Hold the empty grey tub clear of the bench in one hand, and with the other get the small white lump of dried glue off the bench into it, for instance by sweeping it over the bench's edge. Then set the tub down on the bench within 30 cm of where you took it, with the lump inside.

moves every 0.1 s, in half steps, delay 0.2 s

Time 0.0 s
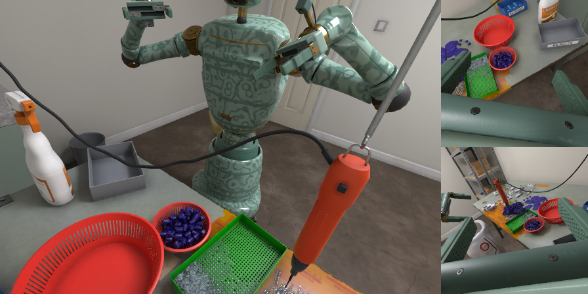C532 R452504426536507407407513465110e401552516 L531525373426549454468536588110e632537401

hold
R501506497501500502500
R500518491504498503492
R498542479509498505500 L501498502
R497566468513496509493
R497584459517494512500
R496596455521494514492
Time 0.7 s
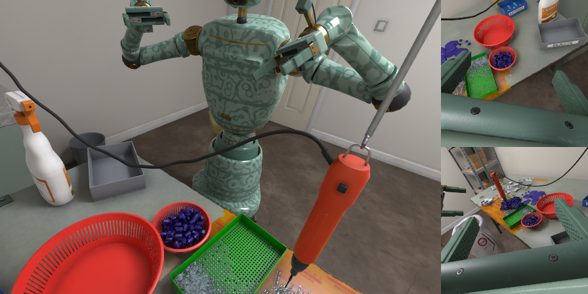C532 R452511422537513408407512464095e401554516 L531525373426549454468536588110e633537401

R494600456521494514500
R490600458521494514493
R489600459521494516500
R489602459523494515492
R488600462522494513500
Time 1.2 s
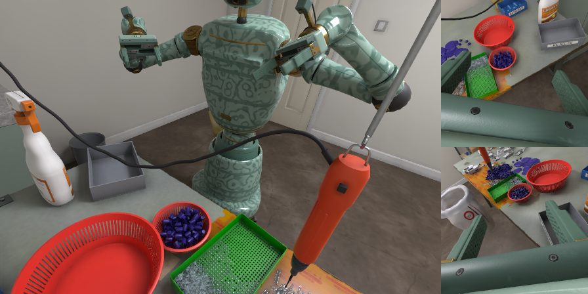C532 R450538410540535415409507460080e403557513 L531525373426549454468536588110e633537401

R487600464521494516492
R483600466521494516500
R480600465523494515493
R480594468523494515500
R481588471521494514500
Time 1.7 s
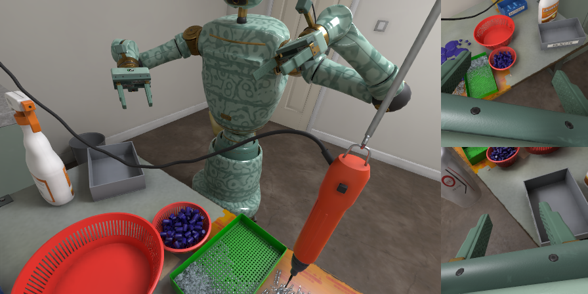C532 R446567399538557427411502455057e405559505 L531525373426549454468536588110e633537401

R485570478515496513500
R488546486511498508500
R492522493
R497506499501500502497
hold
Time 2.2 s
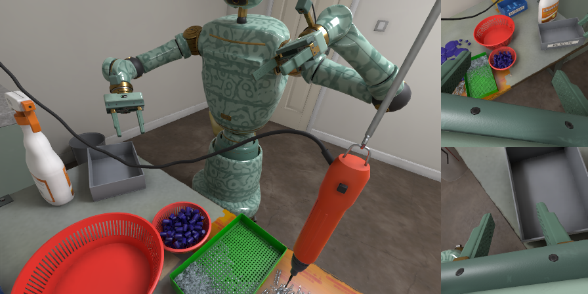C532 R441586392535571439413500451057e408560496 L531525373426549454468536588110e633537401

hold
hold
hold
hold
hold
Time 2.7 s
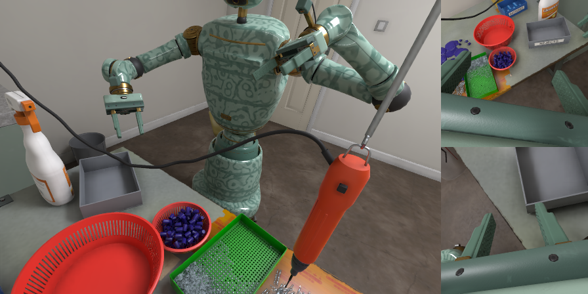C532 R441586392534571439413500451054e408560496 L531525373426549454468536588110e633537401

R501498502
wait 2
R502498499
R503500492
R505502484
R509506469
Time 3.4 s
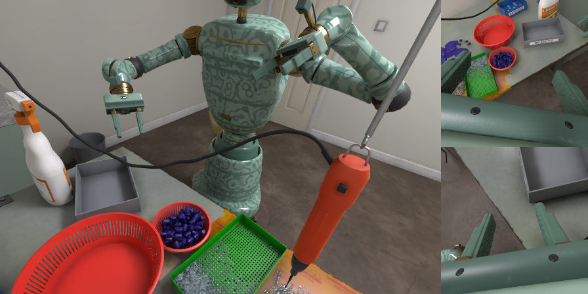C532 R441586392534571438413500451054e409560496 L531525373426549454468536588110e633537401

R514510451
R517512440
R517512436497500499500
R517514436
R516518443497502499494
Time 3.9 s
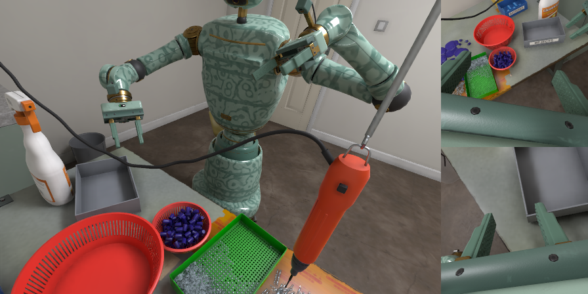C532 R445589380535571439413500451054e413560486 L531525373427549454468536588110e633537401

R515524454
R513532467500500500493
R511538477
R511538481498500501497
R509528487
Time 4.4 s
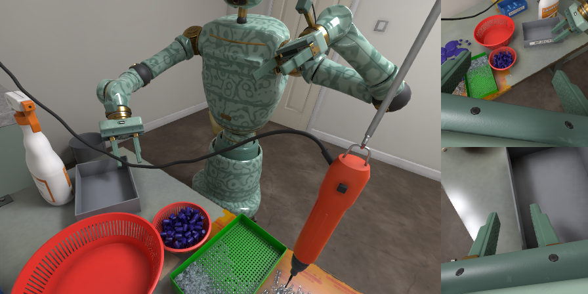C532 R449596367535570438413501451042e423561473 L531525373427549454468536588110e633537401

R506518490
hold
R500502500
hold
hold
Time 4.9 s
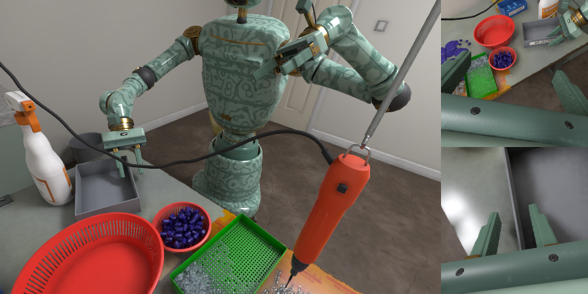C532 R450602364535570438413500451039e428563470 L531525373426549454468536588110e633537401

R501498502500500500461
hold
hold
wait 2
R502488504
R505474506
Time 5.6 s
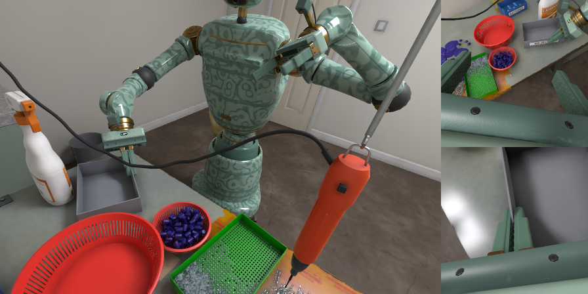C532 R450602364535570437413500451002e428563470 L531525373426549454468536588110e633537401

R510456511
R512444516500500500500
R510450515
R507468510
R502484504
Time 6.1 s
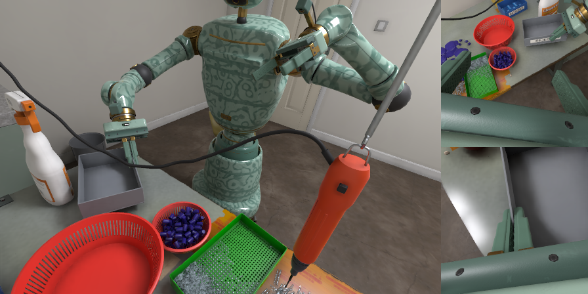C532 R452594366535570438413500451002e424560472 L531525373426549454468536588110e633537401

R501492502
hold
hold
R509498509 L500504496500498500497
R521496521500498500500 L498512492503498501489
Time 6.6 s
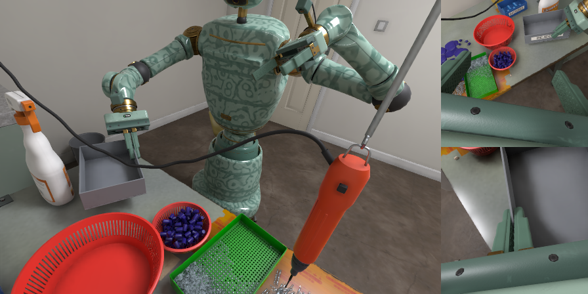C532 R453589367535570438413500451003e422559473 L531525373426549454468536588110e633537401

R541492538498494501500e490516521 L496522487504496500500
R557490552498492501500e489518528 L494532479506492499488
R572490560500490500500e490516525 L490544471511490499500
R583490564500484500500 L488556468512488501486
R591496562500476500500 L488564468512488501500
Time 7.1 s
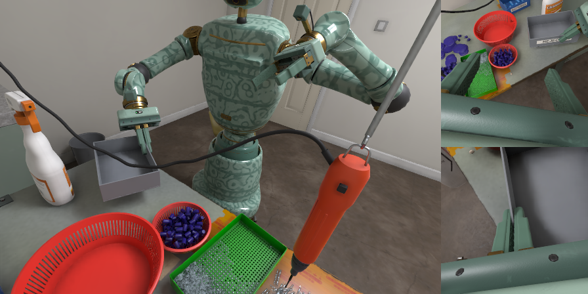C532 R461588375537570438414500448003e420561477 L530530369428551453465533588087e632537401

R594498558500470500500 L488566472513488500486
R597498557500468500500 L490568480513486500500e489512492
R596502553500470500500 L491570487513486500486
R594516545502468499500 L491572491513486500500
R589530536500468500500 L491572491513486500486
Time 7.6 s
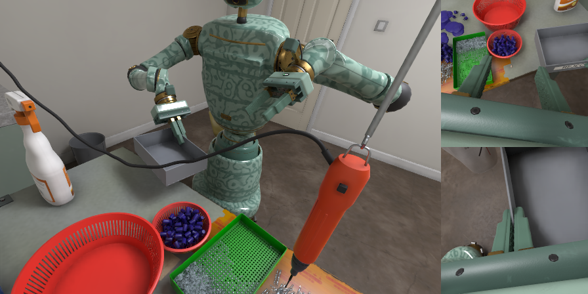C532 R485587391549570448428499431003e420564479 L527548361434557451455522587059e631538400

R573552522500482500500 L490572485513486500500
R554570505500494500500 L490570480513486500486
R540582491 L488570479513486500500e469560500
R530586485 L488568479513486500489e468558503
R526586480 L487568482513486500500e468552503
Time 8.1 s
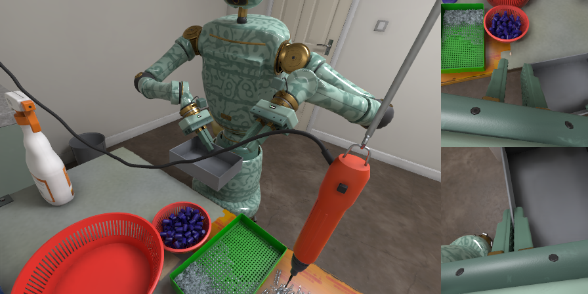C532 R507599399559570460443500418003e428571476 L524568357440563451444510582017e625552398

R526582476 L483566484513488500495e465548502
R521564465 L478554482509492500500e464544500
R515544454 L473544482504496500500e462540501
R509522446 L471536486
R504504445 L472530489
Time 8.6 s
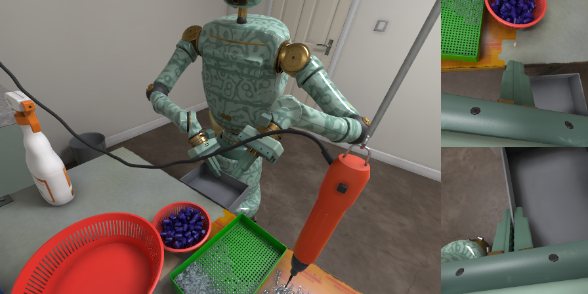C532 R515621392559570460444500417003e441580474 L519587351446569453435501576000e616567399

R502496454 L479520493
R499494467 L487510495
R498494483
R500496496
L501498502500498500500
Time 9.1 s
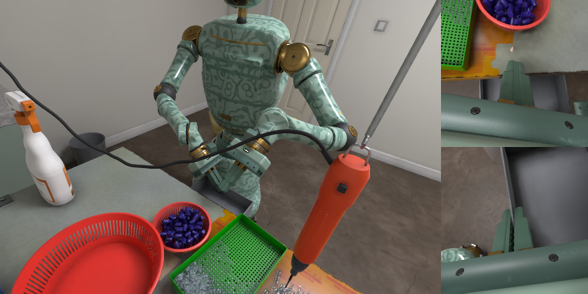C532 R517624380559570460444500417003e451576465 L513594348446570453434500576000e608573399

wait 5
L501498502
hold
hold
L493502495
L484508486
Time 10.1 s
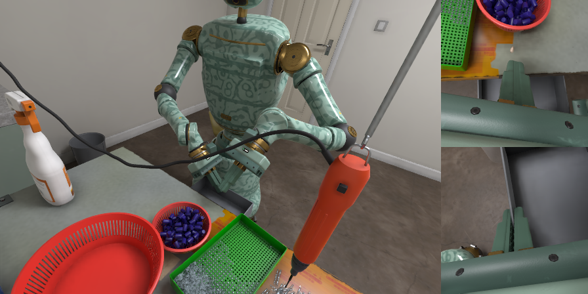C532 R517623379559570459443500418003e451576465 L512594348446570452434500575000e608574399

L473518473
L464526464
L464528464
L470524470
L479520481
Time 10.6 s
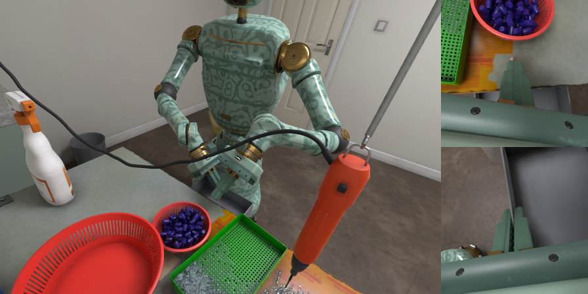C532 R517623379559570459443500418003e451576465 L507598342446570453434500575000e601576397

L488514488
L493508495
hold
hold
hold
